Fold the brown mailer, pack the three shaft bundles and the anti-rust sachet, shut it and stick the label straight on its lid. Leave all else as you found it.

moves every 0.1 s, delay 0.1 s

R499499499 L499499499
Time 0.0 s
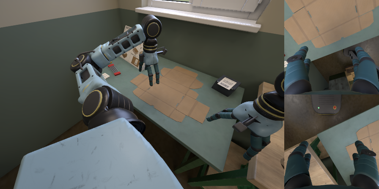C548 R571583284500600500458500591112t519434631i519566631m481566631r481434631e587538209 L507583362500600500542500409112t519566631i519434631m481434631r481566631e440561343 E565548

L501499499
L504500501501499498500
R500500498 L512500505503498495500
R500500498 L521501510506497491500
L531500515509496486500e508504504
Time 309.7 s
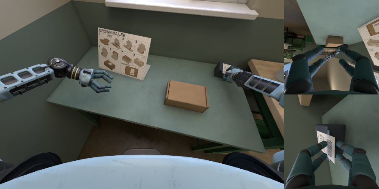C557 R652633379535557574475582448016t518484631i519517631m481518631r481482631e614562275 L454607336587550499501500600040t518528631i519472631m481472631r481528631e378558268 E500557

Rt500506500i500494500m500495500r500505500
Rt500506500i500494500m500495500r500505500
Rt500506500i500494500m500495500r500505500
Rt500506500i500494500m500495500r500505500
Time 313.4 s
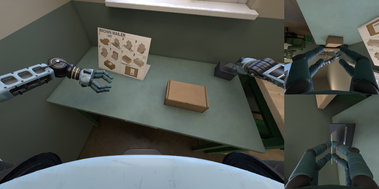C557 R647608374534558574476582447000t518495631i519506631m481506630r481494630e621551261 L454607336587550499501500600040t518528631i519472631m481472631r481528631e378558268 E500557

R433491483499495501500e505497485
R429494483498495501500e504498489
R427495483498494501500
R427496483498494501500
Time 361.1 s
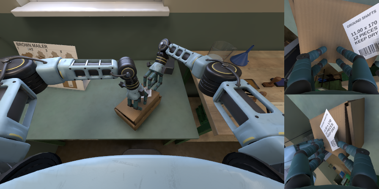C557 R510616338462566435567568529032t519474631i519522630m481526631r481474631e559563305 L495620313520597483555504583023t518519631i519481631m481481631r481520631e412555300 E500557

Ri500503502
R499499497502501501500i500504502 L495499498
R498496496505502502500i500504501 L488499497499499500500
R498493495509503504500i500504501 L482499493499498499500
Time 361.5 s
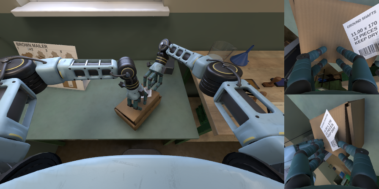C557 R510616338461567436567568530035t519474631i519525632m481526631r481474631e562563305 L494620312520597483555504583023t518519631i519481631m481481631r481520631e411555300 E500557

R498491495512505506500i500502500 L478500487
R499491495514506507500 L477501482
R499491496516507508500i500500499 L477502480
R498491496517508509500 L482502483
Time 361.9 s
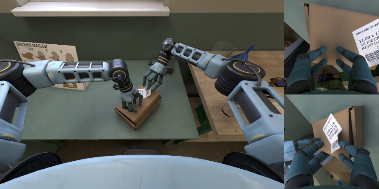C557 R509614337454572449565567536036t519474631i519527631m481526631r481474631e576561302 L487620308521596483554503584023t518519631i519481631m481481631r481520631e403555296 E500557

R498492496517508509500
R498493497513506508500 L495500495
R499496498508504505500
hold
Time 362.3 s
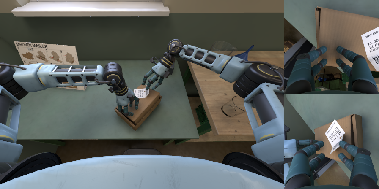C557 R508612337444575464562566543036t519474631i519526631m481526631r481474631e587560299 L484621306521596482554504584023t518519631i519481631m481481631r481520631e400555294 E500557

hold
hold
L500500499
hold
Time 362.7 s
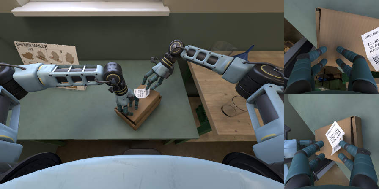C557 R508612337444575465562566543036t519474631i519526631m481526631r481474631e588560298 L484621306521596482554504584023t518519631i519481631m481481631r481520631e400555294 E500557

hold
hold
R500500500
hold
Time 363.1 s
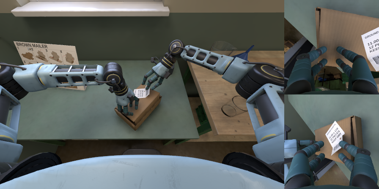C557 R508612337444575465562566543036t519474631i519526631m481526631r481474631e588560298 L484621306521596482554504584023t518519631i519481631m481481631r481520631e400555294 E500557

hold
R500499499
hold
hold
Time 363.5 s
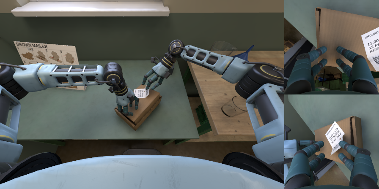C557 R508612337444575465562566543036t519474631i519526631m481526631r481474631e588560298 L484621306521596482554504584023t518519631i519481631m481481631r481520631e400555294 E500557

R499501497506504499500 L499499498503499498500
R498502496511508498500 L499499497506499496500
R497503494516511497500 L498499496508499494500
R496503493517512497500 L498499496509499493500
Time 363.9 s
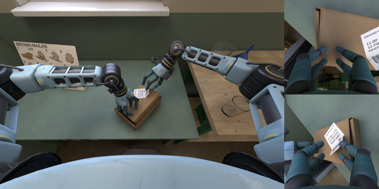C557 R507613337443579476566561544036t519474631i519526631m481526631r481474631e592559296 L484621305524596487553498585023t518519631i519481631m481481631r481520631e398555292 E500557

R495503494518512497500 L498499496509499492500
R495503494517512497500 L498498497509499492500
R495503495518512497500 L498499497509499493500
R496504495517512497500e510486494 L499499497509499493500e488499488
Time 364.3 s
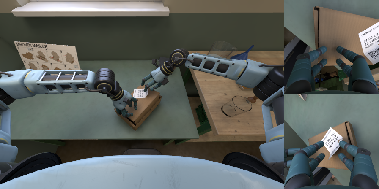C557 R506614336445584500574549546036t519474631i519526631m481526631r481474631e598556293 L483620305532595497551485584023t518519631i519481631m481481631r481520631e393556288 E500557

R496504495518512497500e508487495 L500499497506499495500
R496504495517512497500
R495504495518512497500 L500499498
R495504496518512497500
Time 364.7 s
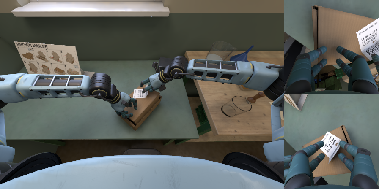C557 R505616336450583523582537543036t519474631i519526631m481526631r481474631e600553292 L483620305536593502550479584023t518519631i519481631m481481631r481520631e390555286 E500557

R495504497518512497500
R495503498517511497500
R497502498512508498500
R498500499507505499500
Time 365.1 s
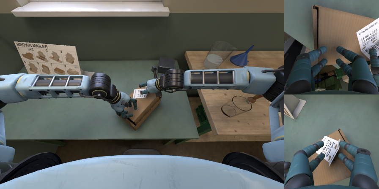C557 R503618336457578545588526539036t519474631i519526631m481526631r481474631e599555292 L483620305536593502550479584023t518519631i519481631m481481631r481520631e390555286 E500557

hold
hold
hold
hold
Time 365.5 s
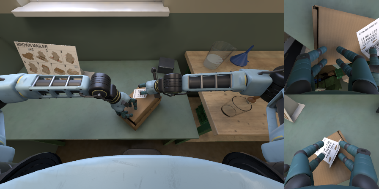C557 R503617336458578547589526538036t519474631i519526631m481526631r481474631e598556292 L483620305536593502550479584023t518519631i519481631m481481631r481520631e390555286 E500557

R502499498501499506500
R503498497502497511500
R504498496503496516500
R504497496503495518500
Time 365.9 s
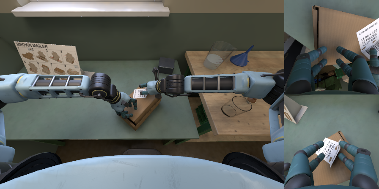C557 R504617335450573547585533540036t519474631i519526631m481526631r481474631e602558289 L483620305536593502550479584023t518519631i519481631m481481631r481520631e390555286 E500557

R504497497503495519500
R503497497503497518500
R502498498501505514500
R501499498498513509500e503517492
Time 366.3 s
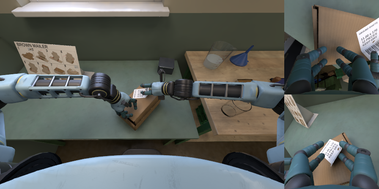C557 R504616335436560547576548543036t519474631i519526631m481526631r481474631e608562282 L483620305536593502550479584023t518519631i519481631m481481631r481520631e390555286 E500557

R501498500494518504500
R500498501492518501500
R500498501491517500500
R500499501490517499500
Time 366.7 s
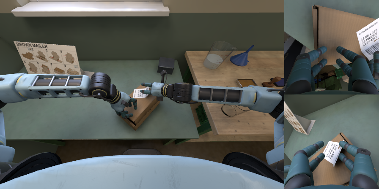C557 R505615335445563554582553522036t519474631i519526631m481526631r481474631e607565282 L483620305536593502550479584023t518519631i519481631m481481631r481520631e390555286 E500557

R501499501487516499500
R501499502483515499500
R501499503481515499500
R501500503480514499500
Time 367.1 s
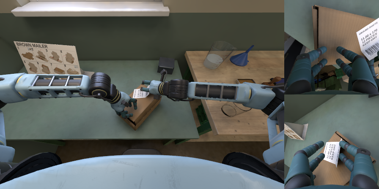C557 R505616336453572552584554501036t519474631i519526631m481526631r481474631e604565286 L483620305536593502550479584023t518519631i519481631m481481631r481520631e390555286 E500557

R501500502479509500500
R501501502479503501500
R501501502478498502500
R501501501479496503500
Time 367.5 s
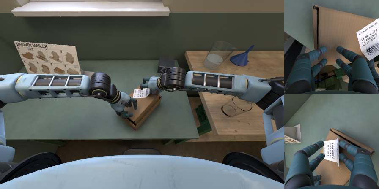C557 R506616337456582537583552482036t519474631i519526631m481526631r481474631e601563289 L483620305536593502550479584023t518519631i519481631m481481631r481520631e390555286 E500557

R500500501480493504500
R499500500482490504500
R498500500484488505500
R498501499485488505500
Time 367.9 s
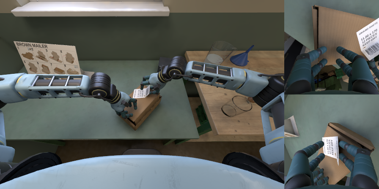C557 R505617337451586514583551479036t519474631i519526631m481526631r481474631e599562291 L483620305536593502550479584023t518519631i519481631m481481631r481520631e390555286 E500557

R498501498488488504500
R498500498492488503500
hold
hold
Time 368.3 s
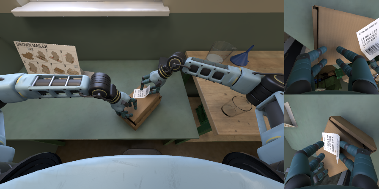C557 R505617336447584498584553484036t519474631i519526631m481526631r481474631e596564292 L483620305536593502550479584023t518519631i519481631m481481631r481520631e390555286 E500557

hold
hold
hold
Rt500505500i500496500m500495500r500506500 L501500500499500501500
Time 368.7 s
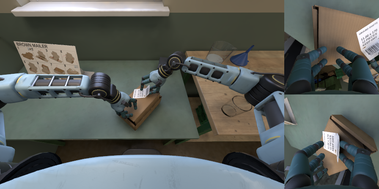C557 R505617336446584497584553485036t519474631i519526631m481526631r481474631e596564293 L483620305536593502550479584023t518519631i519481631m481481631r481520631e390555286 E500557

L502500500497500503500
R501500499t500505500i500496500m500495500r500506500 L503501500496499504500
R502501499500499500500t500505500i500496500m500495500r500506500 L504501500496499504500
R503502499t500505500i500496500m500495500r500506500 L504501500495499505500
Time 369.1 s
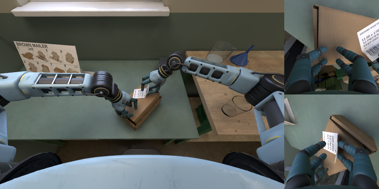C557 R505617336446584497584553485026t519480631i519522631m481520631r481480631e596564292 L484620305533594499550484585023t518519631i519481631m481481631r481520631e393555288 E500557

R503502499t500505500i500496500m500495500r500506500 L504501500495500505500
R503502499500500499500t500505500i500496500m500495500r500506500 L504501501495500505500
Rt500505500i500496500m500495500r500506500 L504501501495500504500
R502501498t500505500i500496500m500495500r500506500 L504501501495499504500
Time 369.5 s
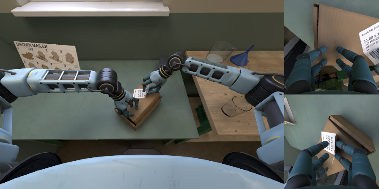C557 R506618336447585497584552485014t519487631i519517631m481515631r481488631e596564292 L485621305528596493551491586023t518519631i519481631m481481631r481520631e396555291 E500557

R502501498t500505500i500496500m500495500r500506499 L504501500495499504500
R503502499t500505500i500496500m500495500r500506499 L504501500496500504500
R503502499500499499500t500505500i500496500m500495500r500505500 L504501500496500504500
R503502499t500505500i500496500m500495500 L503501500497500503500
